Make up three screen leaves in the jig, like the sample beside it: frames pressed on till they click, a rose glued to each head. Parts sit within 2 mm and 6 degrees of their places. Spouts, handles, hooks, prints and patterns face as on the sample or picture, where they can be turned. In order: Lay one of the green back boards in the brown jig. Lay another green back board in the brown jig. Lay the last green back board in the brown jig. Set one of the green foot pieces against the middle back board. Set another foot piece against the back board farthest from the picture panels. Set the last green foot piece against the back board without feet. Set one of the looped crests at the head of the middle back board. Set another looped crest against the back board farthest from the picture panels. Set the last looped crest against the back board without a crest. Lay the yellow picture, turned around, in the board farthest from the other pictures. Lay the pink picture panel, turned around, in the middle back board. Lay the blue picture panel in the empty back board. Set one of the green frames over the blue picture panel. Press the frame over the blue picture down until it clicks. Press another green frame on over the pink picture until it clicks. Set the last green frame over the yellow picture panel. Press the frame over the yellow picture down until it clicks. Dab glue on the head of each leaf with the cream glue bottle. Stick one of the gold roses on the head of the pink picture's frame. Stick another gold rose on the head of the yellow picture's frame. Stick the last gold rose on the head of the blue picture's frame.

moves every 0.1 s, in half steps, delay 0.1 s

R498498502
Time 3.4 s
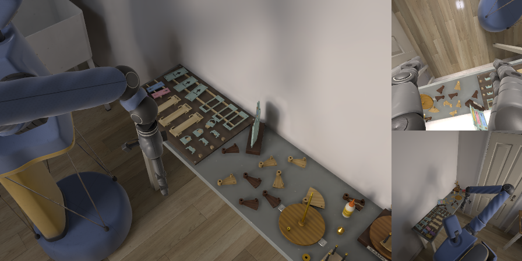C549 R454746420499600501467499594153t500408677i515590678m485590678e368619362

R498494502
R498486502e500494496
R496476502e500482496
R496466502e503472494
R498458502e502466496
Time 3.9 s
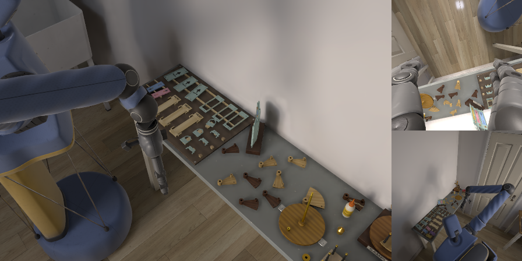C549 R454743420499600501467499594153t500408677i515590678m485590678e367616362

R498448502e498460498
R498444502e496458500
R498450502e498460498
R498456502e502464496
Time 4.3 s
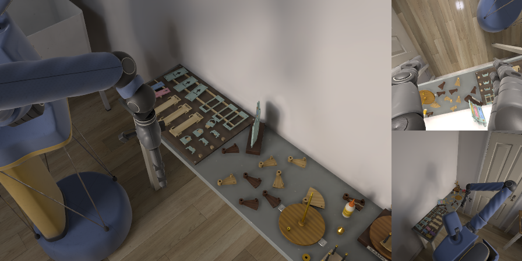C549 R454733420499600501467499594153t500408677i515590678m485590678e367607363

R498460502e505466495
R498458502e503464494
R496456502e500462496
R496454502e500462496
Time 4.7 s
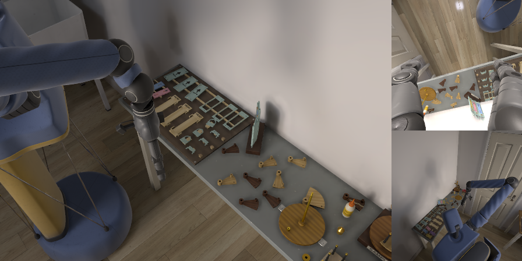C549 R454725420499600501467499594153t500408677i515590678m485590678e367598363

R498456502e503464494
R498456502e502464496
R498458502e502464496
R498456502e500464496
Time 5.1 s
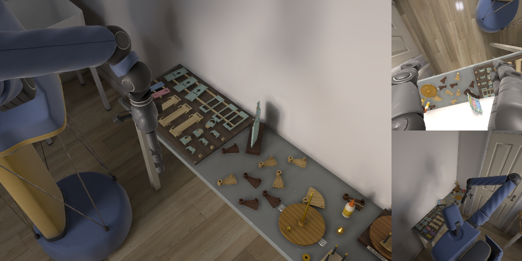C549 R454716420499600501467499594153t500408677i515590678m485590678e367589363

R496458502e503466494
R496456502e500464496
R496458502e502464496
R498458502e502464496
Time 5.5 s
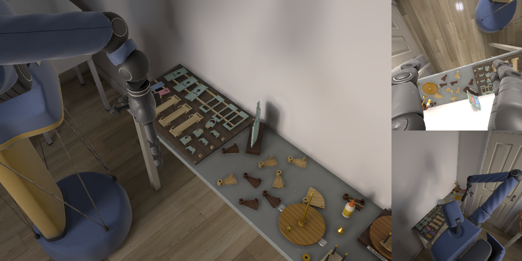C549 R454707420499600501467499594153t500408677i515590678m485590678e367580363

R498458502e503464494
R498454502e500462496
R496456502e500464496
R496460504e503466494
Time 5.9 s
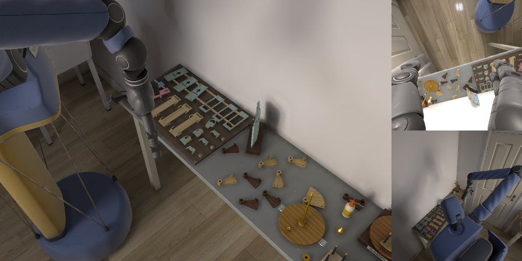C549 R454699420499600501467499594153t500408677i515590678m485590678e367571363

R498468504e507468493
R498476502e509478493
Re505492495
hold
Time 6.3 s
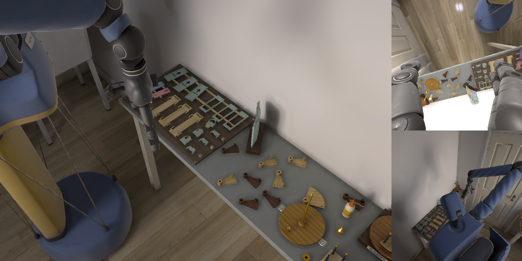C549 R454691420499600501467499594153t500408677i515590678m485590678e368564362

hold
hold
hold
hold
B500498501
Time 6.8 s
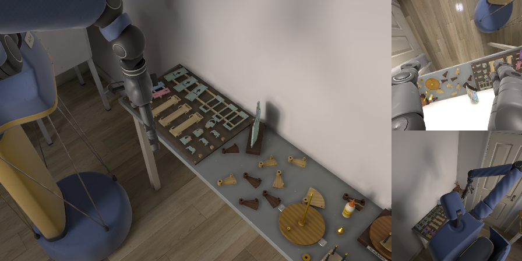C549 R454691420499600501467499594153t500408677i515590678m485590678e368564362

B500492505
B500486509
B500480512
B501474515
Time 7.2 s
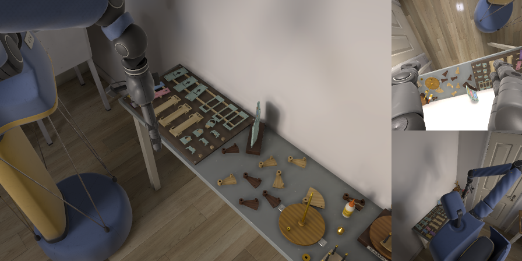C549 R456690420499600501466499594153t500408677i515590678m485590678e371564360

B501469519
B501465522
B501461524
B501458525
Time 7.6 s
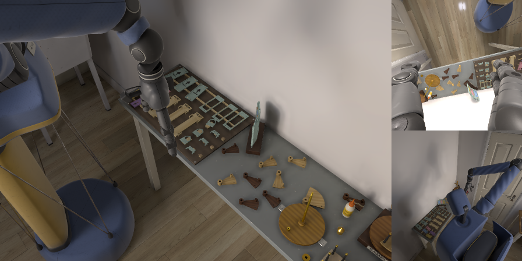C549 R465691416499600501461499592153t500408677i515590678m485590678e384564352

B502457526
B502456526
B501456526
B501458526
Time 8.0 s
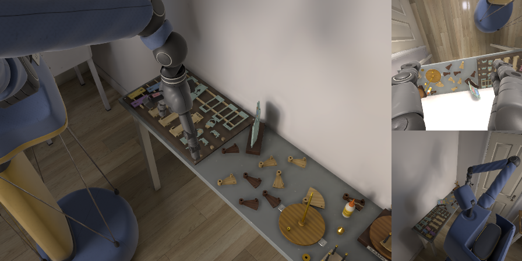C549 R480691411499600501454499589153t500408677i515590678m485590678e403564342

B501460525
B501463522
B501467520
B501472517
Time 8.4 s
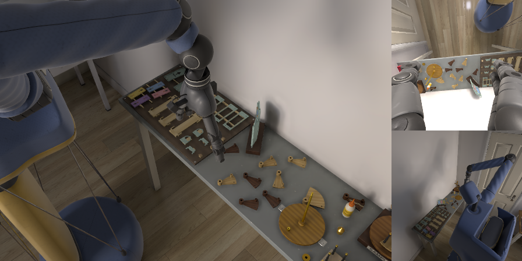C549 R493691408499600501447499585153t500408677i515590678m485590678e422564333

B501477514
B500483510
B500489507
hold
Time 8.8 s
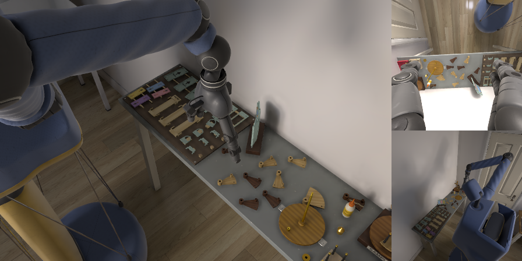C549 R502691407499600501444499583153t500408677i515590678m485590678e433563329

hold
hold
hold
R498500498
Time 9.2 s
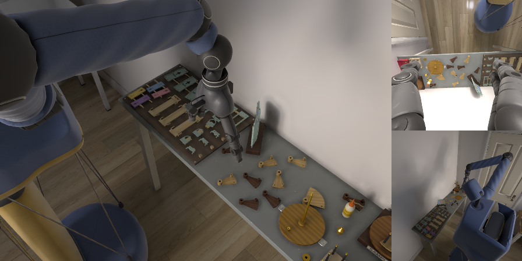C549 R502690407499600500443499582153t500408677i515590678m485590678e434563328

R498502498502500500500
R496502500504498500500e503522478
R494502501506498501500e504532470
R494504503508498501500e504538464
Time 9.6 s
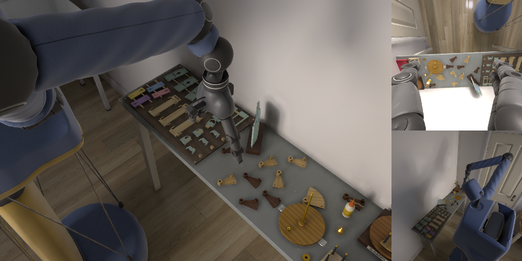C549 R502691407499600502443498582153t500408677i515590678m485590678e434565326

R494508503508498501500e506542463
R493510505510496501500e507548459
R493512507512494501500e507556455
R493512509512494501500e510562453
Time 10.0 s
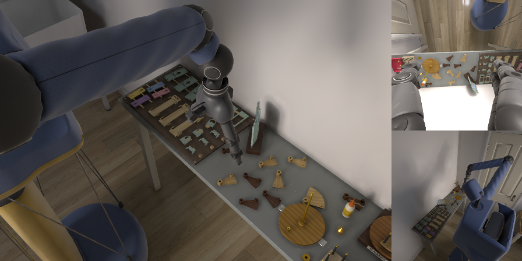C549 R502693407498600509441492580153t500408677i515590678m485590678e435574319

R492514513512494501500e513568455
R492516517514494502500e513572455
R491516521516492502500e515578456
R491516525516490502500e519582458
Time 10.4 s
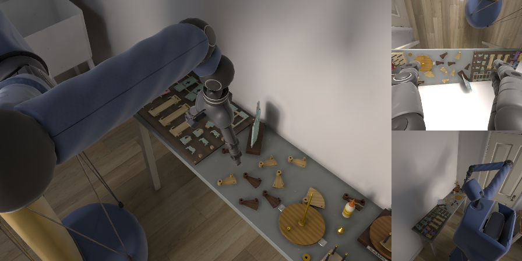C549 R501697410496598518438483576153t500408677i515590678m485590678e437587309

R491516529514490502500e522582464
R492516531514488502500e524582469
R492514535514488502500e525582473
R490512537514488502500e525582475
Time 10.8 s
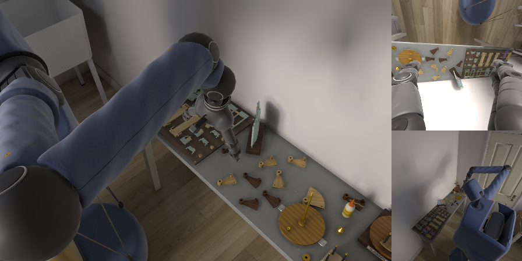C549 R500701416493595529432474568153t500408677i515590678m485590678e442605302

R489510539514488500500e524578481
R491510539514488500500e524572487
R491508539512488499500e525568491
R491506539512488499500e526564499
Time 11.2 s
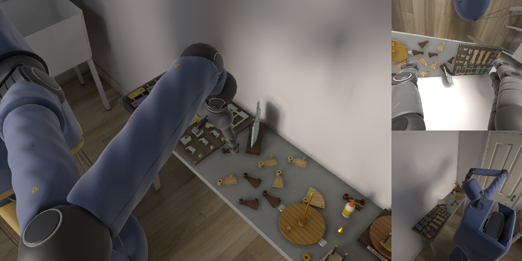C549 R498704424489592538426467559153t500408677i515590678m485590678e449622298

R489504539510488499500e524556499
R490502537510488499500e520544502
R490500533508490499500e516534502
R491498529506492501500e516528502
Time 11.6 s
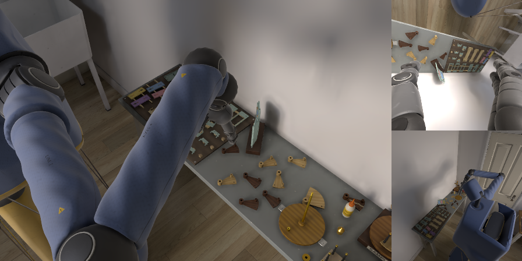C549 R497705432486588545421463549153t500408677i515590678m485590678e455636298

R493498523506494501500e510522501
R494498519504494498500
R494498513504496498500
R495498509502498500500
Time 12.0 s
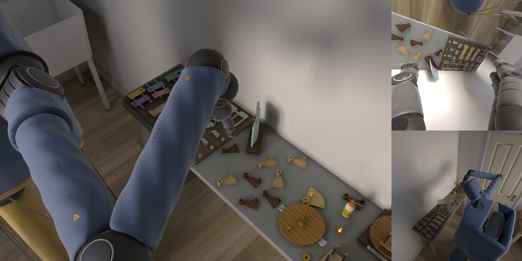C549 R496705437484586548419461543153t500408677i515590678m485590678e460643300

R496496504
hold
hold
hold
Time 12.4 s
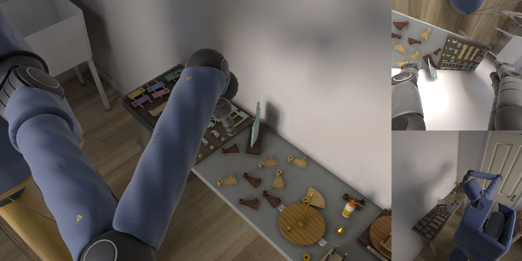C549 R495706438483586548418460542153t500408677i515590678m485590678e460643300

hold
hold
R494494503
hold
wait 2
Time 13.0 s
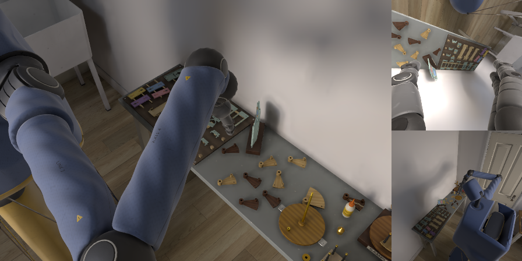C549 R495705439483586548418460542153t500408677i515590678m485590678e460643300

hold
R498498502
R498500504
R499502506
R499502508502502502500e498506498
R499504512e502510500
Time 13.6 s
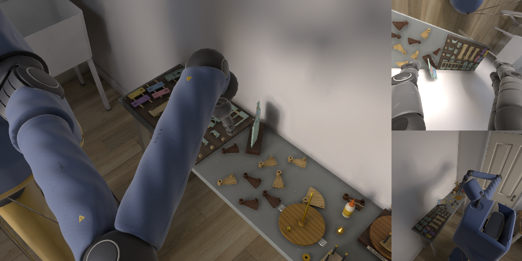C549 R495706439483586548418460542153t500408677i515590678m485590678e461644300

R500508514502502504500
R500510516502502504500
R502510518502504504500
R502512520502504504500
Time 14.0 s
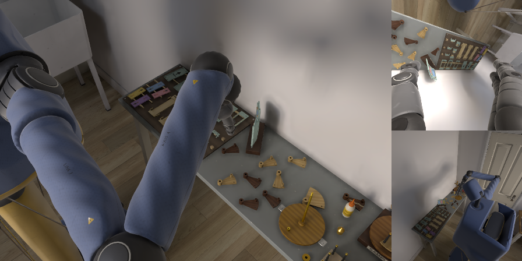C549 R496708442481585550421457543153t500408677i515590678m485590678e464648302

R503516523503504506500
R503516525503504506500
R503518529501504506500
R502520532501504506500
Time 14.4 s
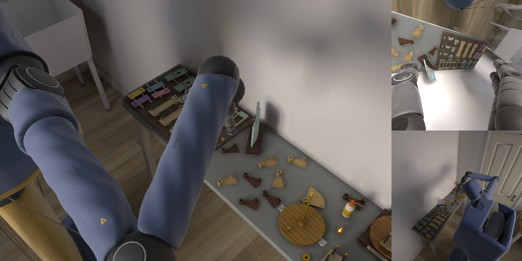C549 R497712447478583552424452544153t500408677i515590678m485590678e468653304

R502522536503504508500
R501522538503504508500e524532517
R499524540501504508500e526530521
R497524544501504508500e529530526
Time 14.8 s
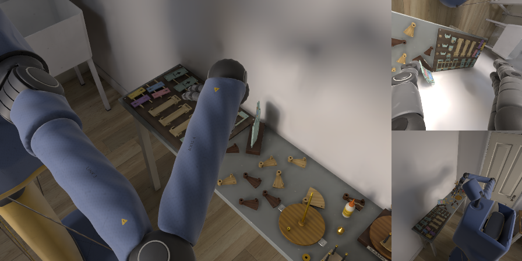C549 R498718455475580554429447546153t500408677i515590678m485590678e475663309

R498526548501504508500e535532530
R496528552499504508500e534530534
R496526554499504508500e536532538
R493526556499504510500e537534543
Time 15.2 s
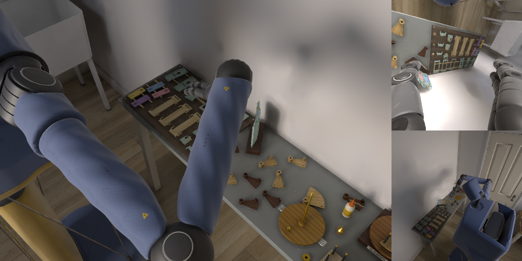C549 R498724465471579554434442548153t500408677i515590678m485590678e483671317

R491530559499502510500e537530545
R488528563499502508500e537534549
R486528565497502508500e538532553
R484530565495502507500e540526557
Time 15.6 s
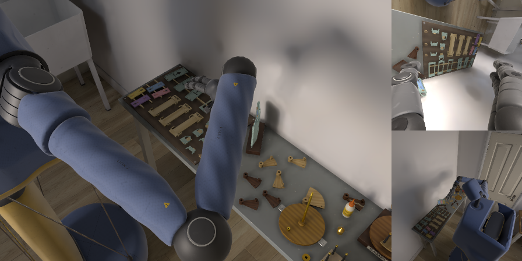C549 R497730478466577554439438550153t500408677i515590678m485590678e492679328

R484528567495502507500e539524561
R482526568495502507500e539524565
R478528570493500507500e540522571
R476528570493500505500e538518571
